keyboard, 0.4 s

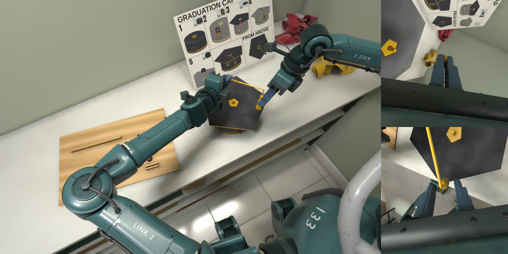R 191 564 391, -38 91 -14, 52 34 78, 34. L 82 547 463, 52 34 79, 8 -93 35, 4. Base. Camera 754, -6 88 47, 100 7 0

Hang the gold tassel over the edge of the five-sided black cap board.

R> a5 f11 s1 L> x4
